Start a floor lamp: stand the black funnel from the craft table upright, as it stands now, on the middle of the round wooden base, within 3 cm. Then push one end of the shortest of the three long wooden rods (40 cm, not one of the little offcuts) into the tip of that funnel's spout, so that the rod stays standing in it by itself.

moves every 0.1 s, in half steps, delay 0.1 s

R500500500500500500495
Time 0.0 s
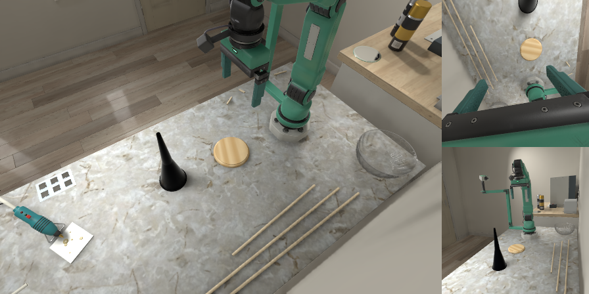C555 R513606366500600500444500583110

R490506501498502502500
R474514502495502506484
R445528503491506511500
R421540503486508517488
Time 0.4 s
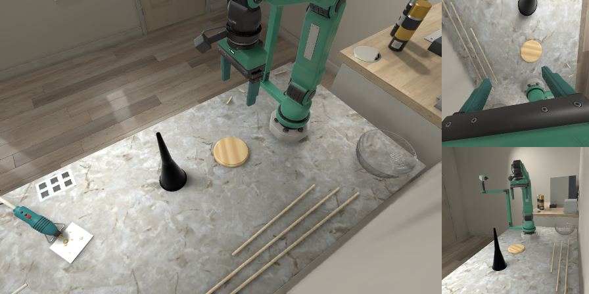C555 R509608366497600498445501584094

R401552503484508521500
R391560504484508525489
R385564505484508525500
R385566505485506527489
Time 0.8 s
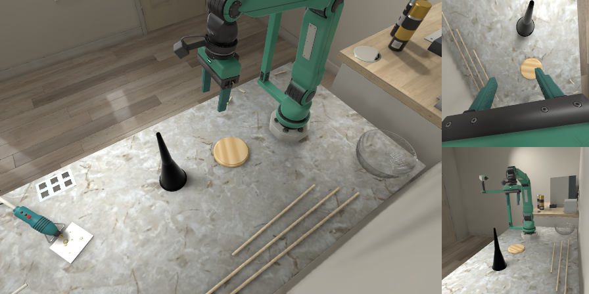C555 R494616366486598490449502586071

R385568505487504527500
R387570503488504525492
R395572502490504523500
R404574499492502521500
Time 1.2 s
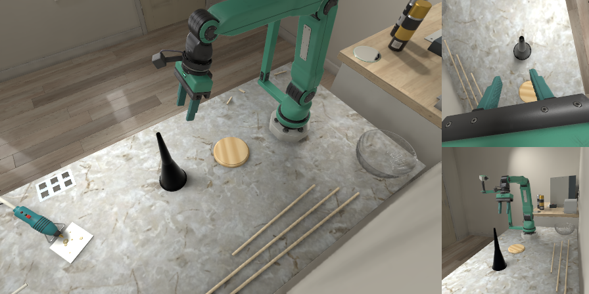C555 R474628366472594483451501587052

R424566497495500516500
R446556495497500510500
R470538497
R486520499500500504497
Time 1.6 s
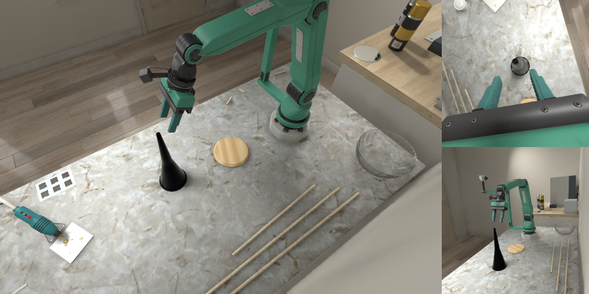C555 R462639365464591480452500588052

R496506500500500502497
hold
hold
hold
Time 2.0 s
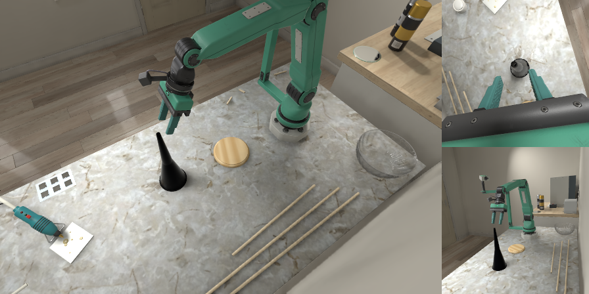C555 R461640365463591480452500588049

hold
R494516495
R487534493500500500496
R475562488
R469580483
R465586483500500500496
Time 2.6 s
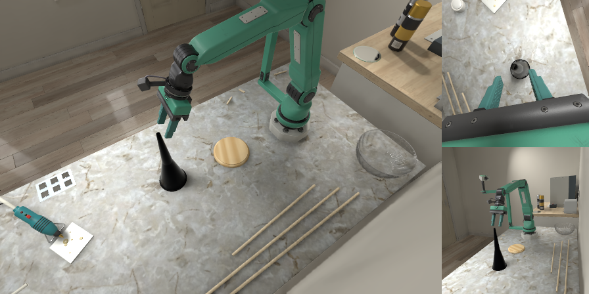C555 R458647364463591480452500588045

R469578483
R475560488500500500496
R483542490
R490524495500500500496
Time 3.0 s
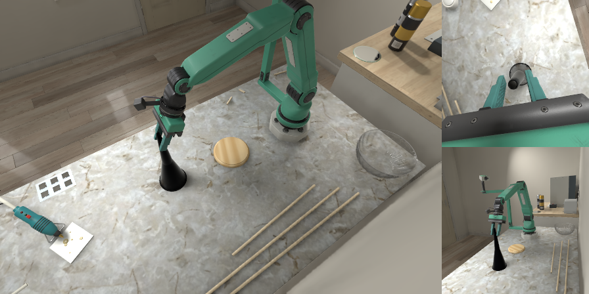C555 R454659361463591480452500588037

hold
hold
R500500500500500500496
hold
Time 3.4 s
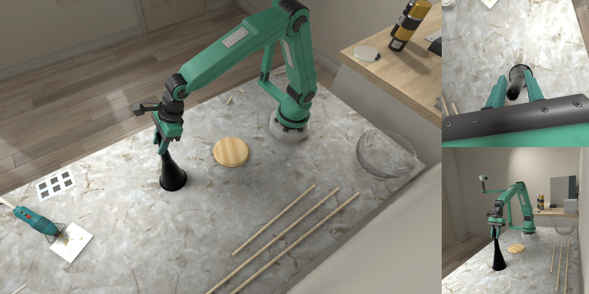C555 R453662360463591480452500588029

R500500500500500500496
hold
R500500500500500500496
hold
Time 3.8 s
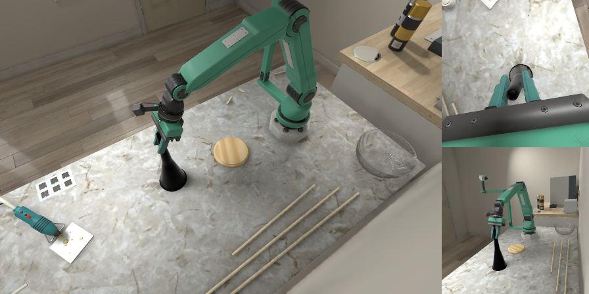C555 R453662360463591480452500588025

R500500500500500500496
hold
R500498500500500500496
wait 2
R500500500
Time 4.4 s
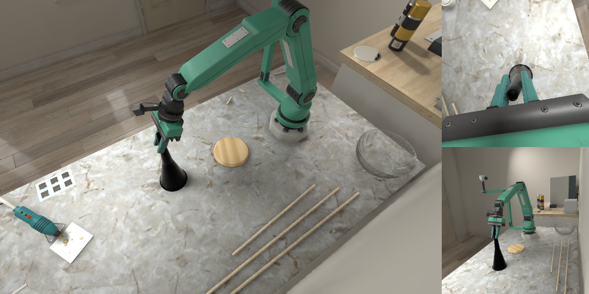C555 R453662360463591480452500588022

R500498500
R504482502
R513464507
R534448519
R561444532
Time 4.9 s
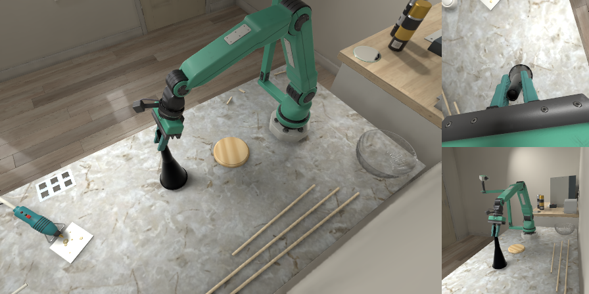C555 R455657362463591480452500588022

R584450544
R599462554
R607476558
R609484560
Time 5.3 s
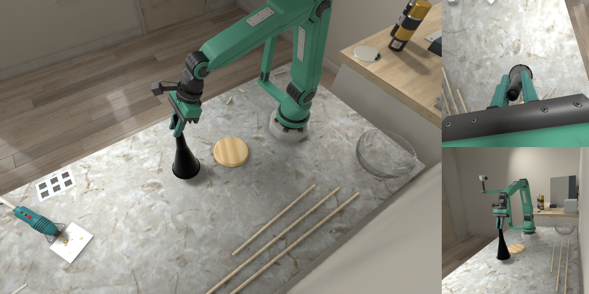C555 R468650369463591480452500588022

R611492561
R611496561
R611502561
R611506559
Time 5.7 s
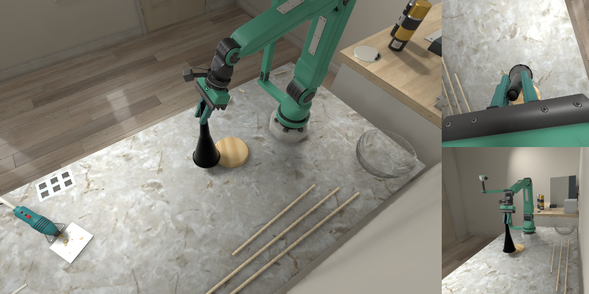C555 R487648380463590480452500588022

R605512556500502500500
R596518551
R573524539
R548526527
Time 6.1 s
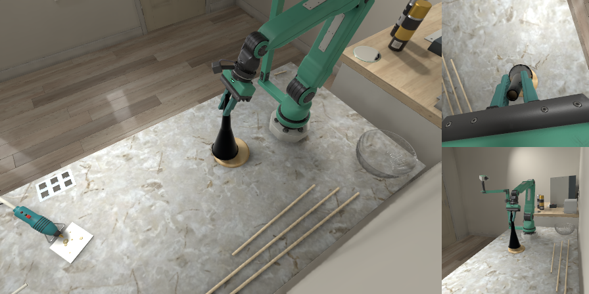C555 R505650389462590479452500588022

R523520512
R510510505
hold
hold
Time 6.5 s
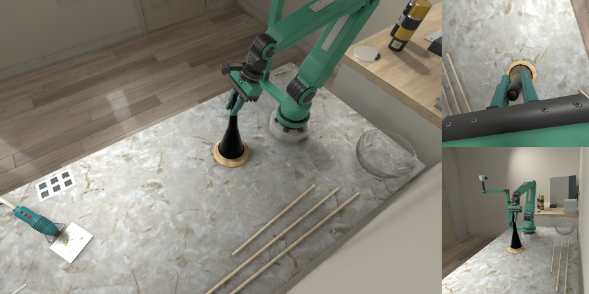C555 R509654392463590480452500588022

hold
R500510500
R500518500
R500522500
R500518500
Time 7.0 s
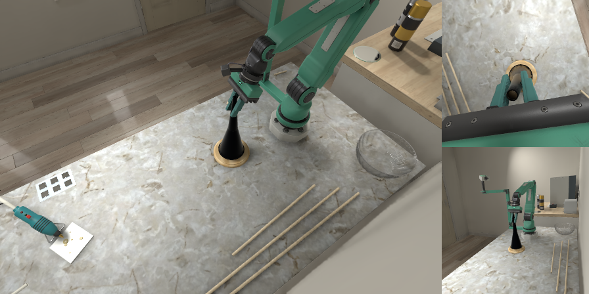C555 R509656392463590480452500588022

R500512500
R500506500500500500539
hold
hold
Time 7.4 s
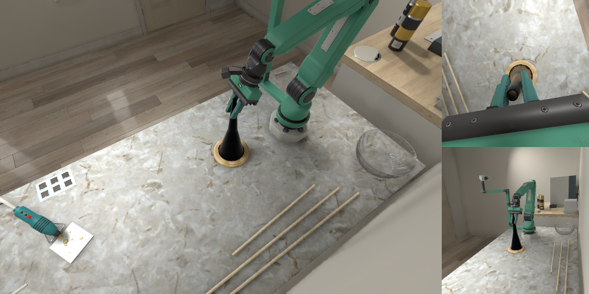C555 R509657392462590480452500588025

hold
hold
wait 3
R515506507
R533512517
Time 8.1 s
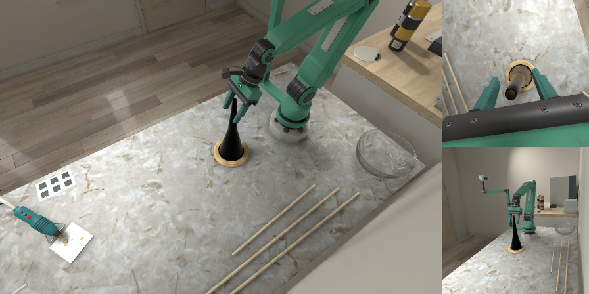C555 R509657392463590480452500588061

R552518527
R562522528500500498497
R563524512500496496500
R561526488499492492500
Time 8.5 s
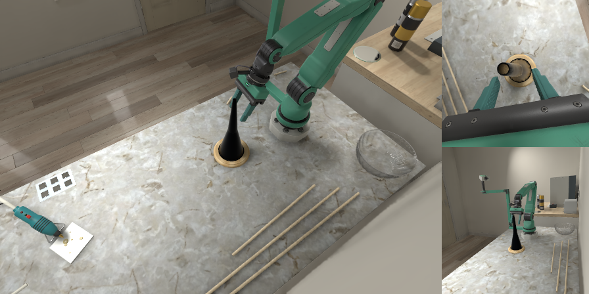C555 R518660396463591480452500588061

R565530454499488486496
R569534424498484482496
R569538402500480478496
R566540392502480478496
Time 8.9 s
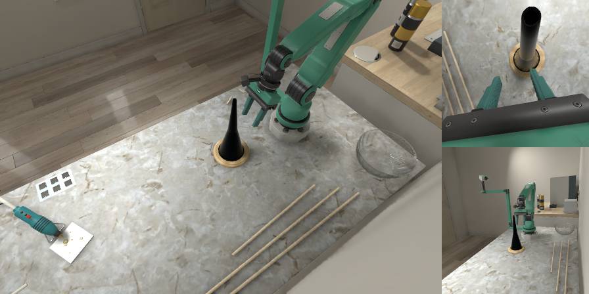C555 R529666389472593477446505584051

R559544387506482478496
R553546384508484481496
R547550382510488483495
R543552384511490485500
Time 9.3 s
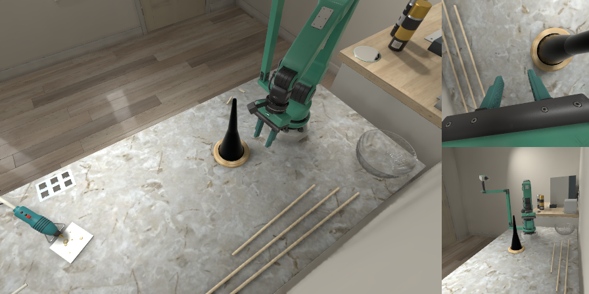C555 R538673370486597478438508578042

R537554383513492487500
R533554385513494489495
R531558386513498489500
R529560388515500491500
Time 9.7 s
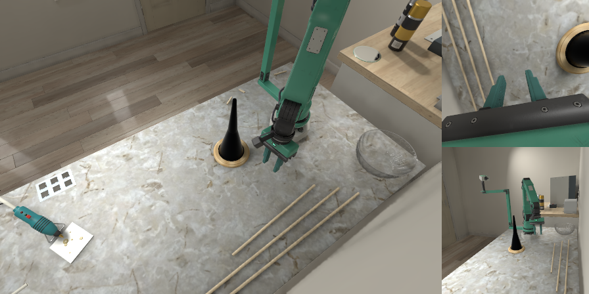C555 R543681353493599485436507576037

R526564390515502491500
R522568394515504493497
R519576405513504495500
R516578419510504497500
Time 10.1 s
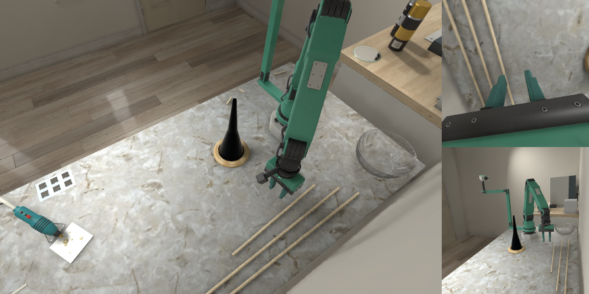C555 R548693333499600496437503577034

R511570445
R505556466504502498500
R501534486
hold
